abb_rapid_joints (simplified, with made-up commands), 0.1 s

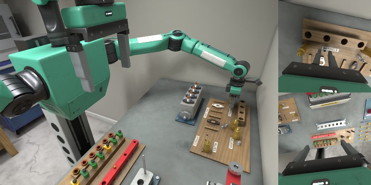R joints 144 40 -110 104 133 -97 59, 465 -187 474, 0 0 -100, 0 -100 0, 110. L joints 94 43 -117 58 106 -71 11, 726 453 53, -1 0 -100, -2 -100 0, 24. Torso joints 630. Base. Camera 674 -411 592, -47 73 -50, 87 49 -9
T_ROB_R: MoveAbsJ [144.3,40.3,-110.2,104.4,132.6,-97.3,59.4], v10, fine, tool0;
T_ROB_R: g_MoveTo 110.0;
T_ROB_L: MoveAbsJ [93.6,42.8,-116.9,58.3,105.9,-71.0,11.1], v10, fine, tool0;
T_ROB_L: g_MoveTo 23.7;
Set_torso [630.0];
Set_base [0.0,0.0,0.0];

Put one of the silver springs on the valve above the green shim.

T_ROB_L: MoveAbsJ [92.7,42.2,-118.1,57.7,106.7,-69.3,10.9], v80, fine, tool0;
Set_base [0.2,-0.2,0.0];
